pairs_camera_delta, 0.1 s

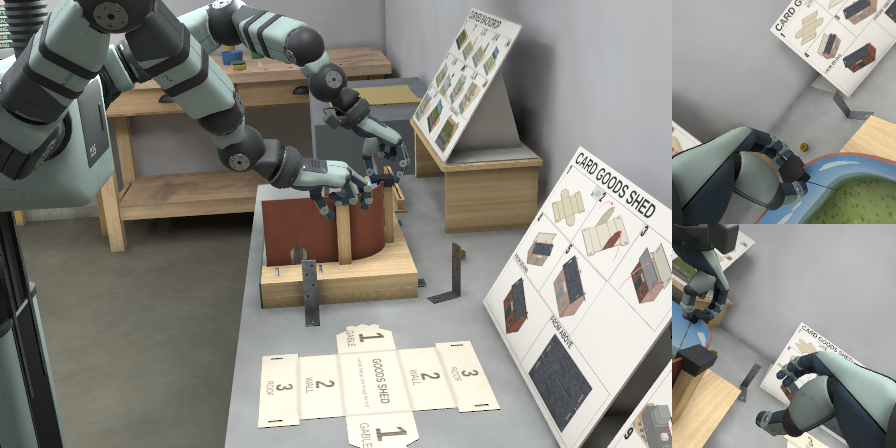R 17 -27 1215, 39 71 59, 92 -35 -18, 44, tips 13 11 105, 20 67 106, 5 67 105, -8 33 55. L 91 -87 1402, 5 95 31, -100 6 0, 26, tips 12 -18 104, 20 -58 105, 5 -57 105, -8 -36 47. Base. Camera 590, -5 -94 -35

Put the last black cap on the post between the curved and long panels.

R: position x=+0 y=+0 z=+0 rotation rx=-0.1 ry=+0.0 rz=+0.0 grip=+1 thumb thumb_x=+0 thumb_y=+0 thumb_z=+0 index index_x=+0 index_y=+0 index_z=+0 middle middle_x=+0 middle_y=-1 middle_z=+0 ring ring_x=+0 ring_y=+0 ring_z=+0 | L: position x=+0 y=+0 z=+0 grip=+3 thumb thumb_x=+0 thumb_y=+2 thumb_z=+0 index index_x=+0 index_y=-2 index_z=+0 middle middle_x=+0 middle_y=-2 middle_z=+0 ring ring_x=+0 ring_y=+0 ring_z=+0 | base forward=+0 left=+0 turn_left=+0.0
